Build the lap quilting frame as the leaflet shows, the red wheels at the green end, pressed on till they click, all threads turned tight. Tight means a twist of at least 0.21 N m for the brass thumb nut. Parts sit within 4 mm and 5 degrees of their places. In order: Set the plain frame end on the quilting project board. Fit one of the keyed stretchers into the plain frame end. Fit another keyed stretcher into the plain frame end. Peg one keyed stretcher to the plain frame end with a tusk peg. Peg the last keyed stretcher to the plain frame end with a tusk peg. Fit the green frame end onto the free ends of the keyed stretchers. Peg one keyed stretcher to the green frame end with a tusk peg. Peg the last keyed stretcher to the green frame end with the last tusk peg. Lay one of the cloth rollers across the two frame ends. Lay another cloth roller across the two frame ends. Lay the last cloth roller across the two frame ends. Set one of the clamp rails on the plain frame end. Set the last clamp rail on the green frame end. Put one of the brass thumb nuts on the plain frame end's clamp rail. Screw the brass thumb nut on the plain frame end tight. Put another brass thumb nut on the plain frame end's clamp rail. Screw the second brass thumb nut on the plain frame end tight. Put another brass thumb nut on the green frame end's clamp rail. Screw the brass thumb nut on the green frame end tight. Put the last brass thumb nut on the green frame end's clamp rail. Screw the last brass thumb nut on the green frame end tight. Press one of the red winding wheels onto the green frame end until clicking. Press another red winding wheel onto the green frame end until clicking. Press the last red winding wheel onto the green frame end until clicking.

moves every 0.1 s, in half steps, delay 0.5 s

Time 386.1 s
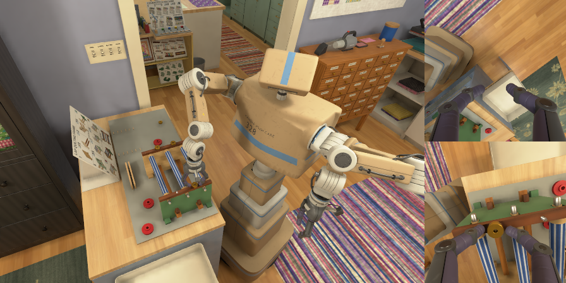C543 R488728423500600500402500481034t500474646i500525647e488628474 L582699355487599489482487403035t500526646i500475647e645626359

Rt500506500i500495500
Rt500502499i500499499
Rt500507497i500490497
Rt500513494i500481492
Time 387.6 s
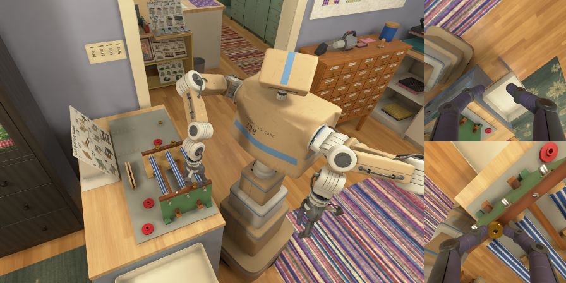C543 R488728423500600500409500542021t500481646i500519646e485631474 L582699355487599489482487403035t500526646i500475647e645626359

R502498506500614500500e499522491
R502498506500612500500
R502498506500614500500e506506491
R502498506500612500500
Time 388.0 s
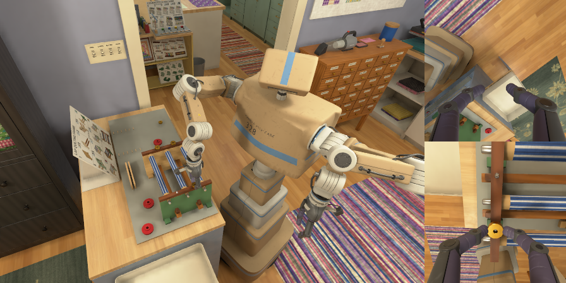C543 R488728423500600500479500598021t500481646i500519646e481637474 L582699356487599489482487403035t500526646i500475647e645626359

R504498505500612500500e509500491
R504498505500594500500
R502496506500574500500e507504490
R502498506500568500500
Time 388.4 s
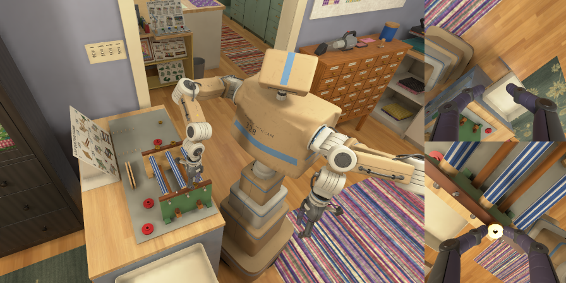C543 R488728423500600500548500587021t500481646i500519646e480640475 L582699355487599489482487403035t500526646i500475647e645627359

R504498505500564500500e506508491
R504498505500564500500e509502491
R502498506500562500500
R502498506500564500500e504508492
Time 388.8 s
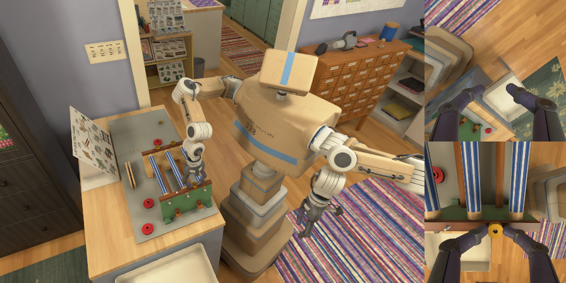C543 R488728423500600500596500527021t500481646i500519646e480639475 L582699356487599489482486403035t500526646i500475647e645627359

R502498506500564500500e506504491
R504498505500564500500e507500493
R502498503500562500500
R501498504500500500500
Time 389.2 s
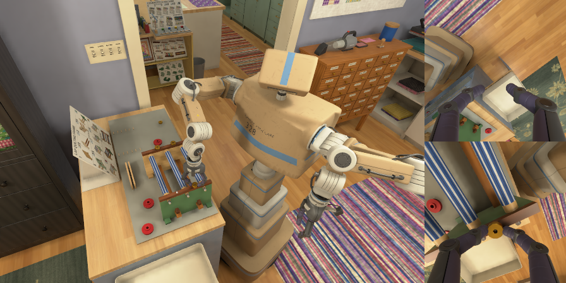C543 R488728423500600500599500486021t500481646i500519646e480639474 L582699356487599489482487403035t500526646i500475647e645627359

hold
hold
hold
L501498504
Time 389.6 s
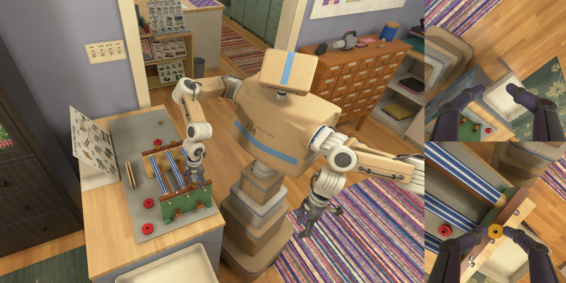C543 R488728423500600500583500444021t500481646i500519646e480639474 L582699356487599489482486403035t500526646i500475647e645626359

hold
R502500506500508500500t500525488i500465482
R502502506500522500500t500529485i500460477
R502504506500532500500t500530484i500459475
R502504506500536500500e506506491
R501504504500536500500
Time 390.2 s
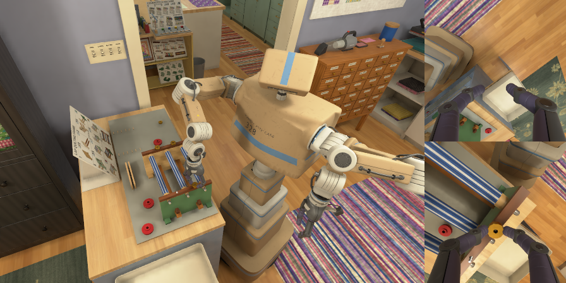C543 R488728423500600500585500448021t500481646i500519646e480639474 L582699356487599489482486403035t500526646i500475647e645627359

R502502506500536500500
R502502506500528500500
R501504504500514500500
hold
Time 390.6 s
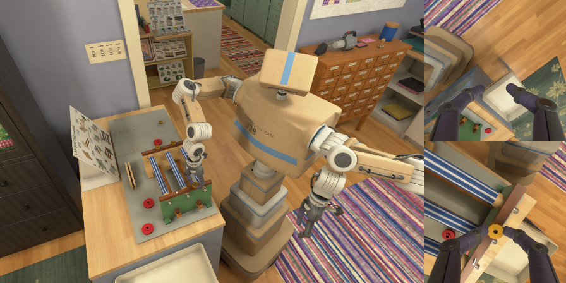C543 R488729423500600500576500435020t500482645i500519646e480640474 L582699355487599489482486403035t500526646i500475647e645627359

hold
R501500504500500500500
hold
R501500504
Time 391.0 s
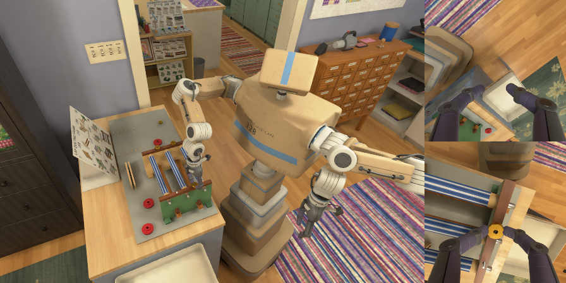C543 R488729423500600500561500421020t500482645i500519646e480640474 L582699355487599489482487403035t500526646i500475647e645627359

hold
R501498504500500500500
hold
hold
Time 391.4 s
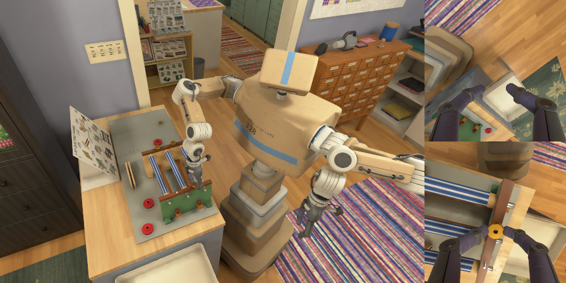C543 R488728423500600500561500421020t500482645i500519646e480640474 L582699355487599489482487403035t500526646i500475647e645627359

hold
Rt500527487i500462479
Rt500513495i500481493
Rt500499500i500500501
Rt500497500i500502500
Rt500496500i500504500
Rt500491500i500508500
Rt500491500i500509500
Rt500494500i500506500
hold
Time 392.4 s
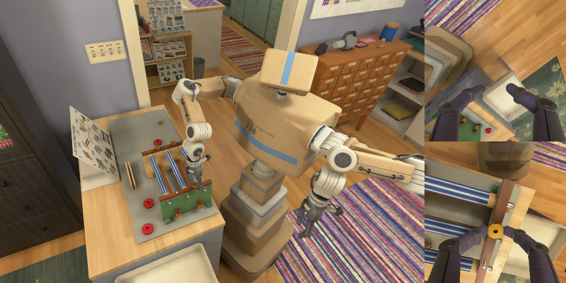C543 R488728423500600500561500421025t500480646i500521647e480640474 L582699355487599489482486403035t500526646i500475647e645626359

hold
hold
R502486506500502500500
R502468506e514472499
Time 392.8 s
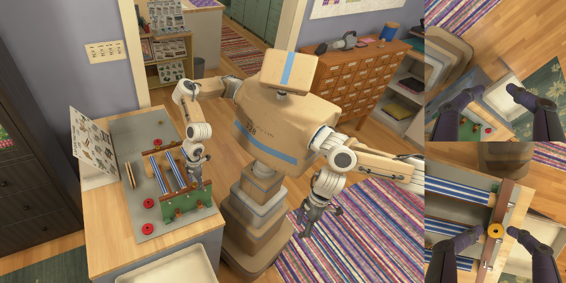C543 R488728423500600500561500421042t500471646i500529647e480640474 L582699355487599489482487403035t500526646i500475647e645626359

R496454518498496501500
R483448537498484501500
R466456562500472500500
R453466581502460499500
R445476592502454499500
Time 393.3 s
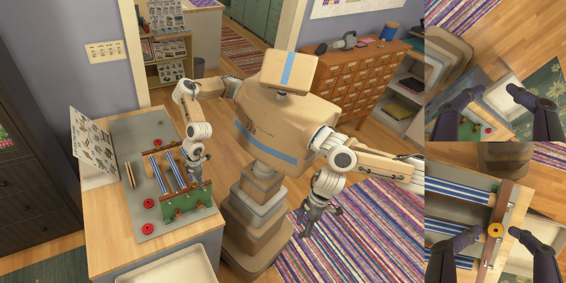C543 R488725423500600500560500420042t500471646i500529646e481637475 L582699355487599489482487403035t500526646i500475647e645627359

R445480594502452499500
R449486589502456499500e476486572
R453492581500460500500e483490565
R461498565501466502500
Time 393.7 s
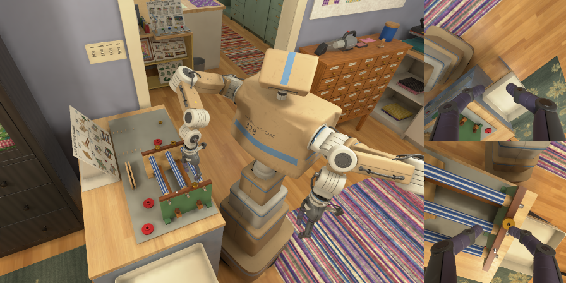C543 R483717431499600500571500430042t500471646i500529646e478631482 L582699355487599489482487403035t500526646i500475647e645626359

R474500549501476502500
R487498529503486500500
hold
R502500503500498500500
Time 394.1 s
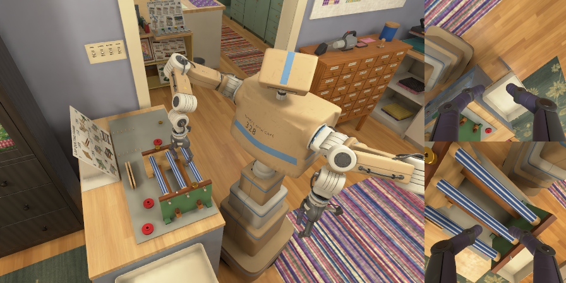C543 R470713452500600499592499460042t500471646i500529646e469626505 L582699356487599489482487403035t500526646i500475647e645627359

hold
hold
R502498503
hold
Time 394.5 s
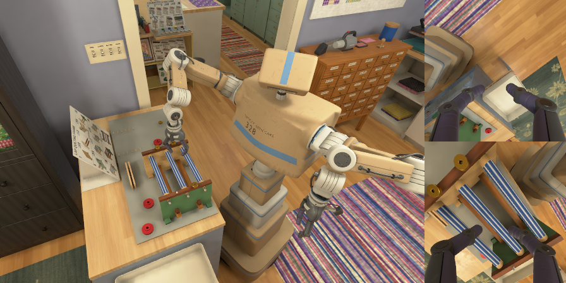C543 R465713458500600500596500472042t500471646i500529646e468625511 L582699356487599489482486403035t500526646i500475647e645627359

hold
R503498500
hold
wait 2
B500499499
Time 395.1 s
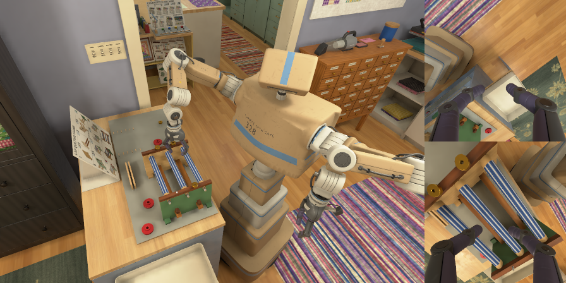C543 R465713458500600500596500472042t500471646i500529646e468626512 L582699356487599489482486403035t500526646i500475647e645627359

B500491494
B500479485
B499465475
B499454468
B498445462
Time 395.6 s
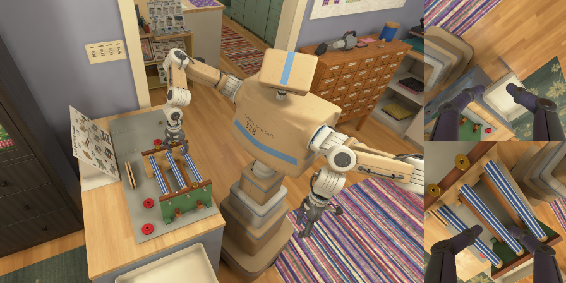C543 R465713458500600500596500472042t500471646i500529646e468626512 L582699356487599489482486403035t500526646i500475647e645627359

B498439457
B497435454
B497435453
B498438455
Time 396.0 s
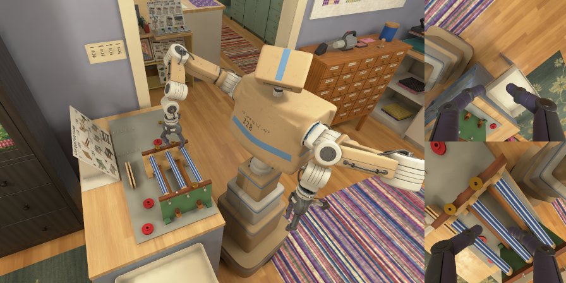C543 R459713472500600500594500467042t500471646i500529646e464626522 L570699364486599489477486404035t500526646i500475647e633626362

B499445460
B499453466
B499463473
B499476483
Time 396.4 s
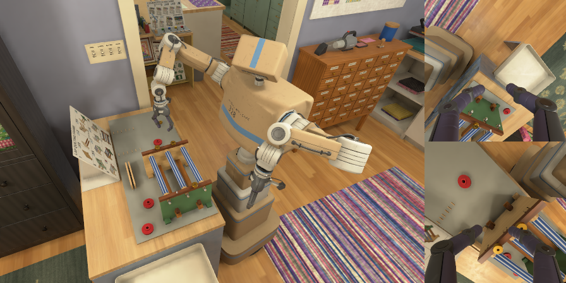C543 R443714508500600500589500455042t500471646i500529646e455626554 L539699386486599491465487407035t500526646i500475647e604626375

B499490493
hold
hold
hold
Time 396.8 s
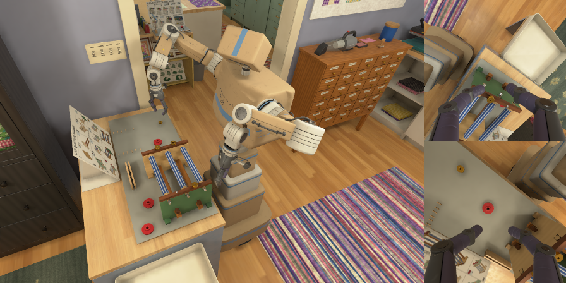C543 R433714541500600499584499445042t500471646i500529646e450626587 L515699409485599493454486412035t500526646i500475647e577626392

hold
hold
hold
hold
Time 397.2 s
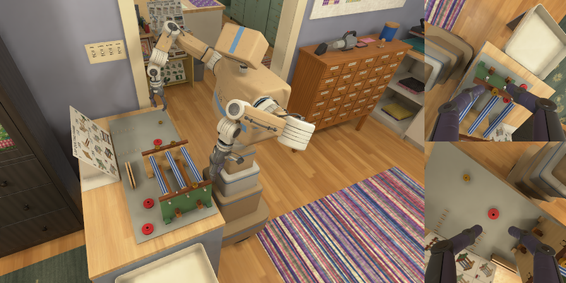C543 R432713546500600500583500444042t500471646i500529646e450626595 L511699413484599493453487413035t500526646i500475647e571627397

R498522521500490500500
R490548544500480500500
R485572565500472500500
R482584575500466500500e484558553
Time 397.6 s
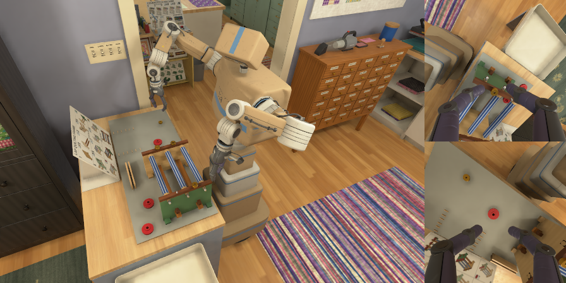C543 R432714547500600500583500444042t500471646i500529646e450626595 L511699413485599493453486413035t500526646i500475647e570626397

R483590579498464501500e486572559
R481590580498464501500e492576560
R483588579501464502500e497574554
R482586577501466502500e501576546
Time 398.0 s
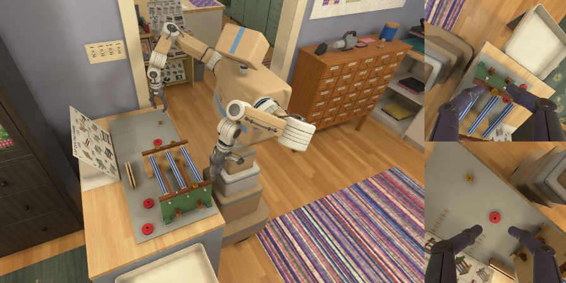C543 R430723554500600500589500454042t500471646i500529646e448631601 L511699413484599493453487413035t500526646i500475647e571626397

R484584573501466502500e505568541
R485576568500468503500e510560537
R489560553500474503500e509548526
R493540537501484502500
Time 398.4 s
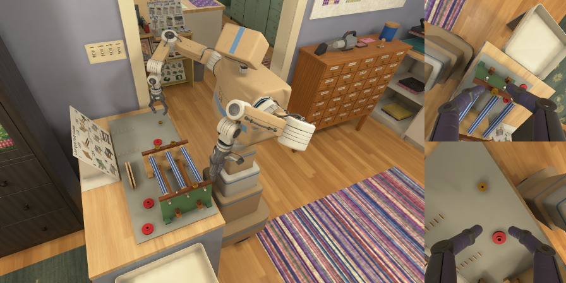C543 R426742570501600500598499479042t500471646i500529646e446646613 L511699413484599493453487413035t500526646i500475647e571626397

R496518518501492502500
hold
R502498499498500501500
hold
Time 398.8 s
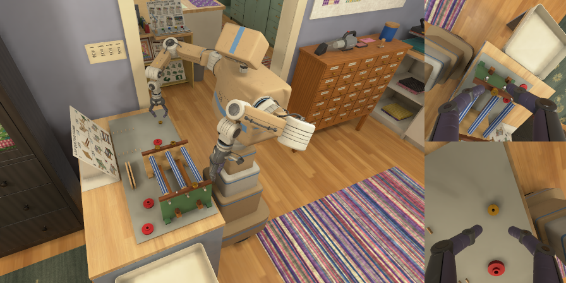C543 R422758584500600500600500501042t500471646i500529646e448659621 L511699413485599493453487413035t500526646i500475647e571626397

R503496500
R503500500
R502518499
R502538499
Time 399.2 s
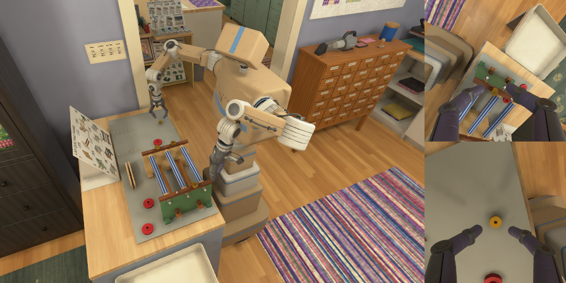C543 R421761586500600500600500505042t500471646i500529646e448661622 L511699413485599493453487413035t500526646i500475647e570626397

R503546500
R503542500
R503524500
hold
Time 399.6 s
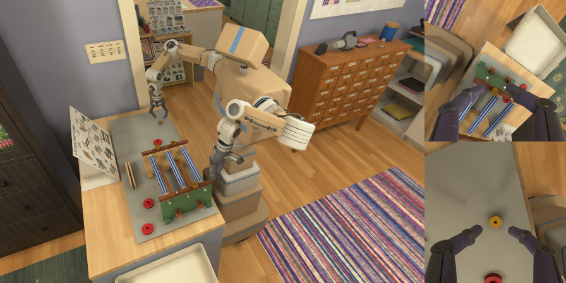C543 R421762586500600500600500504042t500471646i500529646e449661622 L511699413485599493453486413035t500526646i500475647e570626397

hold
hold
hold
hold
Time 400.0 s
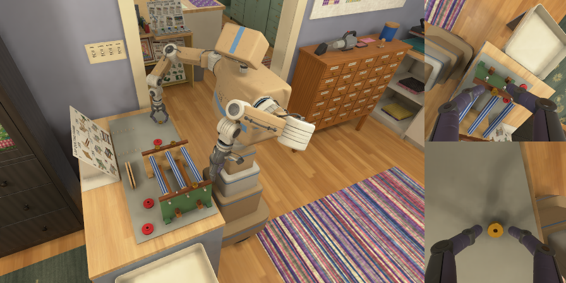C543 R422772586500600500600500505042t500471646i500529646e447666619 L511699413485599493453486413035t500526646i500475647e570626397

R500496500
hold
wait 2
Rt500504500i500495500
hold
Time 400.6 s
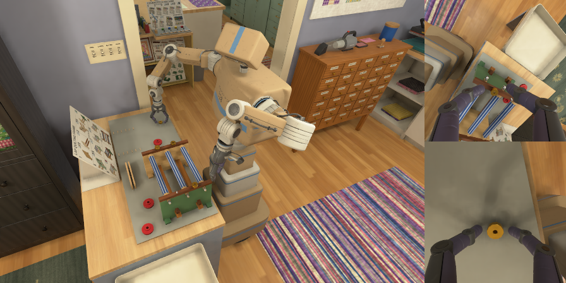C543 R421772586500600500600500504042t500471646i500529646e447666619 L511699413485599493453486413035t500526646i500475647e570626397

Rt500504500
Rt500504500i500495500
Rt500504500i500495500
Rt500504500
Rt500504500i500495500
Rt500504500i500495500
